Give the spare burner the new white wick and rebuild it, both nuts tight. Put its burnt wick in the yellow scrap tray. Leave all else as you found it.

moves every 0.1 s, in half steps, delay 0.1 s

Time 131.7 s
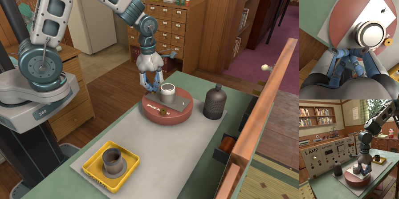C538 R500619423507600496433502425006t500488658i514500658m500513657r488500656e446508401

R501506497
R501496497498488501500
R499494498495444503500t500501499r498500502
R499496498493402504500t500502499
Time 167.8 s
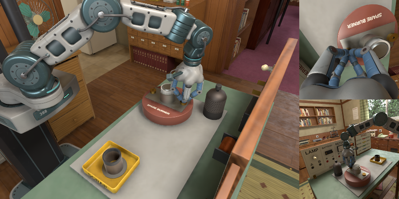C538 R531618401493600505503495600004t500488656i513500656m500511656r487500656e469530384

R498502501506388495500t500508496i485500492m500486492r514500492
R500514500504430496500t500502499i494500497m500495497r505500497
R500524500502482499500t500499501i499500500m500500499r501500500
R500520500497544504500t500498501m500500499
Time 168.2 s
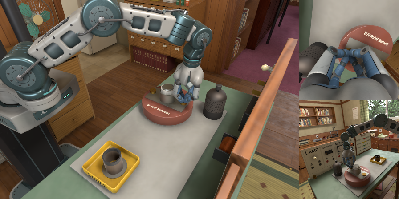C538 R531619401493600505443492582001t500490655i511500656m500510655r489500655e468533383

R502520499494594505500t500502499i494500497m500493497r506500497e504502504
R500520500493618508500t500506497i488500493m500486493r512500494
R499520498493622508500i487500492m500485492r513500493
R499520498492622511500
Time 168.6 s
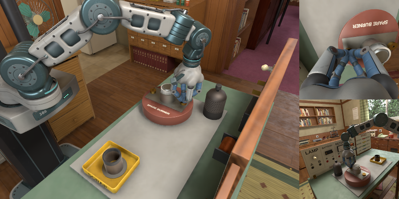C538 R531620401494600506505495600001t500490655i511500655m500510656r490500655e468532384

R496520497492622511500i487500493
R496520497491622509500
R496520500491622509500
R496520500494622510500
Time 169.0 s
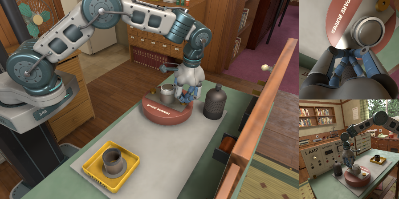C538 R531620401494600505580502560001t500490655i511500655m500510655r490500655e469529386

R495520498494622510500m500487493
R495520498492622511500
R494520501492622511500
R494520501494622510500
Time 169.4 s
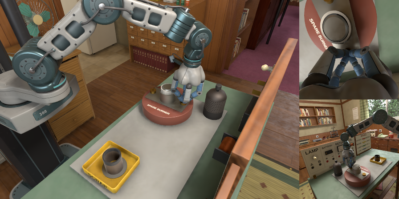C538 R532620401494600505597507476000t500490655i511500655m500509655r490500655e470527389

R494520501494622510500e507502505
R495520503494622510500e505502506
R495520503494620510500t500504498i491500495m500490495r510500495e505500511
R496520504491620509500t500498501i500500501m500499500r501500500e506502513
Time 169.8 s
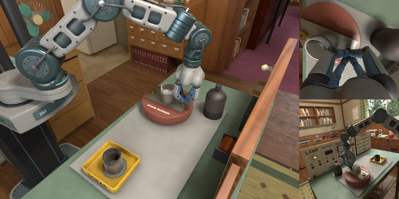C538 R531620401494600505542507409001t500490655i510500655m500510655r490500655e470526390

R496520504491622509500i501500500e506502513
R495520503494622510500m500499500r501500499e506502513
R495520503494622510500t500501500i498500499m500496499r504500498
R496520504493620508500t500505498i491500496m500490496r511500495
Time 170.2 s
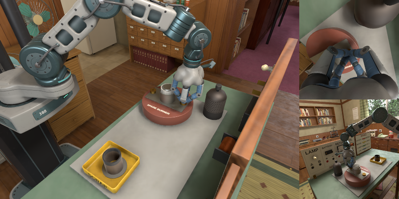C538 R531620401494600505456502410003t500489655i511500655m500510655r488500656e470524393

R497520504493612508500t500507496i487500493m500486493r515500492
R496520502496572506500
R496520502498530505500
Ri487500494
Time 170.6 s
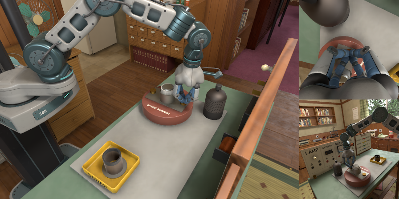C538 R531620401494600505411497454001t500490655i510500655m500510655r489500656e471524395

hold
R496518504501500502500
R496506504
R496494504501492502500
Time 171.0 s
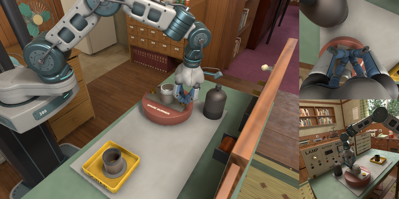C538 R531620401494600505411497455001t500490655i510500655m500510655r489500656e471524396

R496492502504452500500
R498494501507408496500
R499500498509386496500
R500502500508382494500
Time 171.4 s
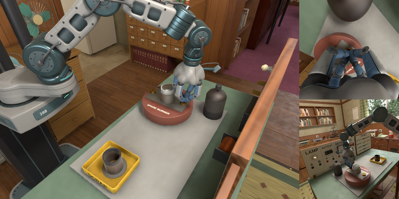C538 R531619401493600505440500420001t500490655i510500656m500510656r489500656e470524395

R500500500508382494500
R500498500508380494500
R500500500511380495500t500501500i495500498m500494498r506500498
R500500500509382496500t500498502i499500500m500499500r501500500
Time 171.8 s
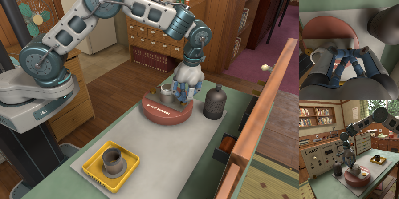C538 R531619401493600505524506403001t500490655i511500656m500510656r489500656e470524392

R499500498508382494500t500499501i499500499r501500499
R500500500508380494500e497512481
R500500500508380494500t500499500i500500499m500500499r501500499
R499502498509382496500t500501500i497500499m500498499r503500499
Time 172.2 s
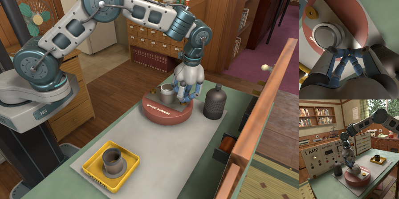C538 R531619401493600505591508458004t500488656i512500656m500511657r487500656e470526389

R498502501509382496500r504500499
R500500500508380494500t500505498i491500496m500491496r510500496
R499500498510380493500
R500500500508382494500t500499501i501500501m500502501r499500501
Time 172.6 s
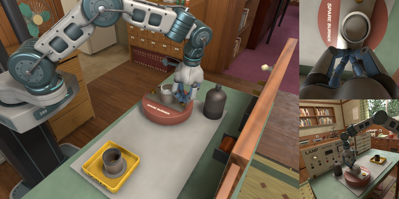C538 R531619401493600505590504544003t500489656i511500656m500510656r489500657e469528387

R501500502508382494500
R501500502506416495500i502500501m500502501
R499500498502466499500i500500501
R500500500500494500500i499500500
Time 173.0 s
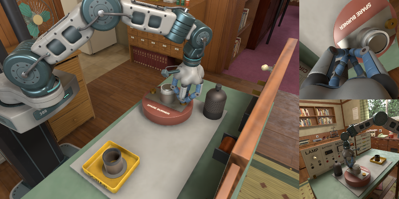C538 R531619401493600505540498592007t500487657i513500657m500513658r487500658e469530385

Ri499500500
hold
hold
R500498500502482499500
R499498498504460498500
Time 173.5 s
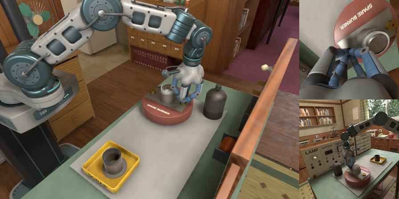C538 R531619401493600505540498592007t500487658i513500658m500513658r487500658e469530385

R499498498504426496500
R499500498506398495500
R500500500508384494500
R500502500508390494500
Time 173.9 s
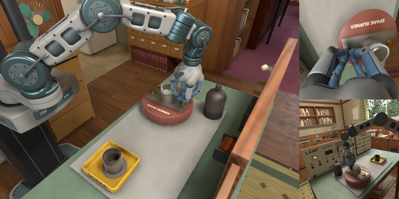C538 R531618401493600505490494599007t500487658i513500658m500513658r487500658e468531384

R500512500504430496500
R500522500500482500500
R501522502496544502500
R500520500494594505500
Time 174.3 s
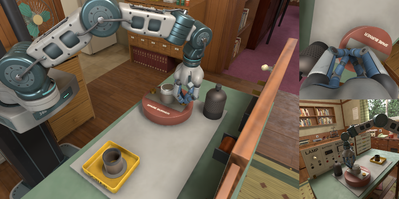C538 R531619401493600505442492581006t500488657i513500658m500513658r488500657e468533383

R500520500493616508500
R500520500493622508500r499500501
R497520499493622508500t500498502r498500501e507500505
R497520499494622510500r497500501
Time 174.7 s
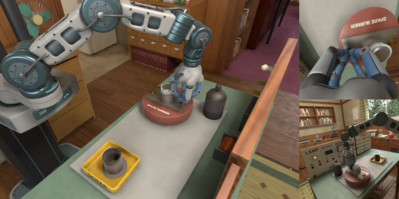C538 R531619401494600505514496599006t500488657i513500658m500513658r489500657e469530385

R497520499494622510500
R498520501493622508500r497500502
R498520501493622508500t500497502
R498520501493622508500
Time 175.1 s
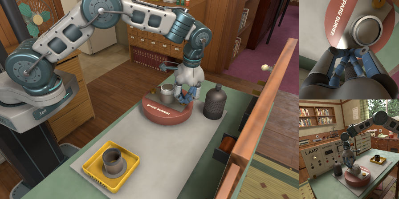C538 R531619401494600505585503552006t500488657i513500658m500513658r489500656e469529386

R499520503493622508500t500497501r496500502
R499520503493622508500t500497501
R500520500493622508500
R500520500493622508500t500500499r496500503
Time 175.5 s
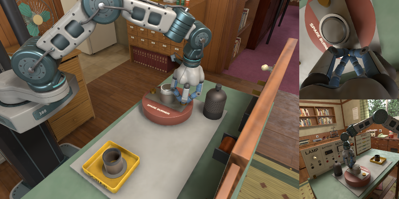C538 R531619401493600505594508467008t500486658i512500657m500513658r488500657e470526389

R500520500492622506500t500501499i502500500
R498520501492622506500t500502499i502500501
R498520501493622508500i503500501m500499499
R500520500493622508500i503500502
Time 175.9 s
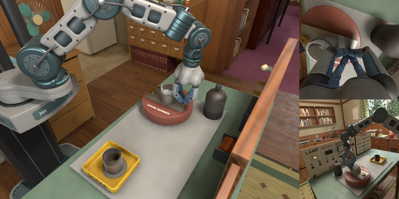C538 R531620401494600505534507406008t500486658i511500656m500513658r487500657e470525392

R498520501493622508500e505504506
R498520501492622506500i504500503e503504505
R498520501492620506500e504502512
R498520501492612506500i505500504
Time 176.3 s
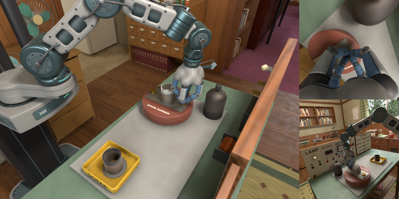C538 R531620401493600505448501414008t500487658i511500656m500513657r487500658e471524393

R498520501496572504500
R499520503497530504500i506500504r498500501
R499520503499508503500i507500504m500499500
Ri508500504
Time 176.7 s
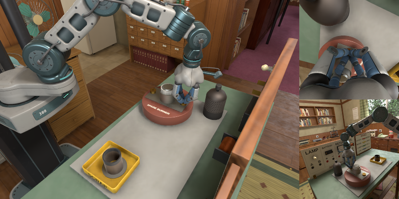C538 R531620401494600505412497453008t500486658i510500656m500513657r486500658e470524395

R499518503
R499504503i509500505m500499500r499500501
R499492503501494502500
R500490500504452498500i509500505r501500500
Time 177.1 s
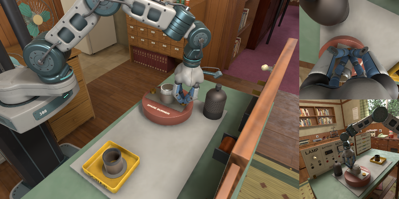C538 R531619401493600505412496452008t500487658i512500658m500514658r485500659e470524395

R499494498507408496500i505500502r502500499
R500500500508386494500i497500498
R500502500508382494500i495500497
R500500500508382494500i495500497
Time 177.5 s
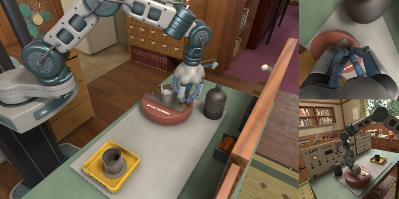C538 R531618401493600505461502408006t500487657i517500660m500513658r487500658e470523393

R500500500508382494500
R500500500508380494500
R500500500508380494500
R499500498509382496500
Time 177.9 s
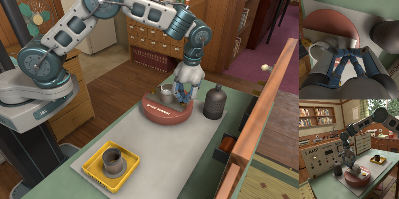C538 R531618401493600505546507412007t500487657i513500658m500513658r487500658e470524391

R499500498509382496500
R500500500508382494500e496512484
R498500501508380494500
R499500498508380494500
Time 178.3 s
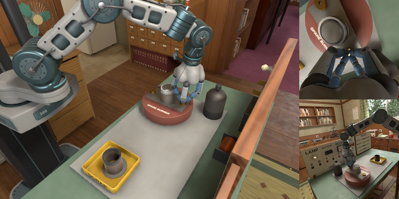C538 R531618401493600505598508480007t500487657i513500658m500513658r487500658e469526388

R500500500508382494500
R501500502508382494500
R500500500508382494500
R500502500508382494500
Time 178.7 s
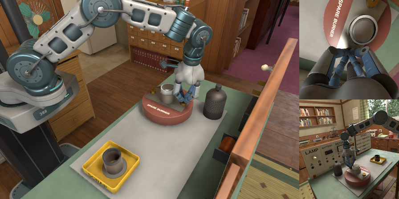C538 R531618401493600505577502563007t500487657i513500658m500513658r487500658e469528386

R500500500508382494500
R500500500508380494500
R500500500508380494500e496520487
R500500500508382494500
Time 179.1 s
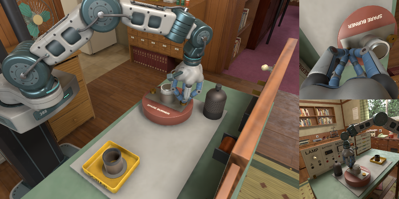C538 R531618401493600505500495600007t500487657i513500658m500513658r487500658e468530384

R499502498506390495500
R500518500504430496500
R500532500502482499500
R498526501497544504500
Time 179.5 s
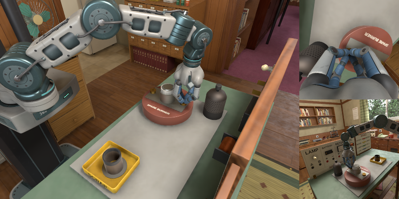C538 R531619401493600505441492580005t500489656i513500657m500513658r487500658e468534382

R498524501495594507500t500498501
R496524502493616508500t500498502
R499524503493622508500t500497502
R499524503491622509500
